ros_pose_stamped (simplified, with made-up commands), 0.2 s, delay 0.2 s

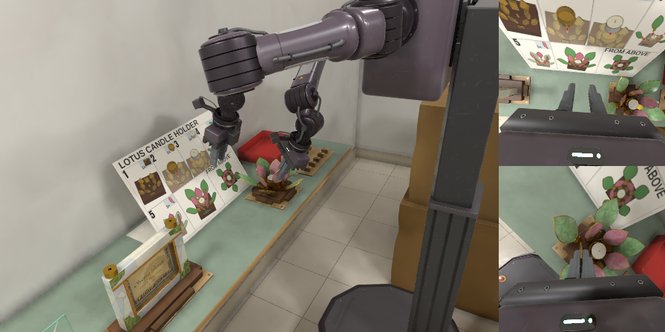R 376 91 103, 46 8 -88, 76 -56 34, 2. L 482 260 222, 35 0 -94, 0 -100 0, 24. Base. Camera -143 983 713, 51 -71 -48, -84 -54 -9
right_pose: {position: {x: 0.3764, y: 0.0912, z: 0.1030}, orientation: {x: 0.852, y: 0.464, z: 0.229, w: 0.076}}
right_gripper: {position: 0.0023}
left_pose: {position: {x: 0.4817, y: 0.2597, z: 0.2224}, orientation: {x: 0.984, y: 0.000, z: 0.176, w: 0.002}}
left_gripper: {position: 0.0243}
base: {forward: 0.0000, left: 0.0000, turn_left: 0.000}

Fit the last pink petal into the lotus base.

right_pose: {position: {x: 0.3760, y: 0.0905, z: 0.1012}, orientation: {x: 0.853, y: 0.464, z: 0.229, w: 0.075}}
right_gripper: {position: 0.0000}
left_pose: {position: {x: 0.4817, y: 0.2596, z: 0.2224}, orientation: {x: 0.984, y: 0.000, z: 0.176, w: 0.001}}
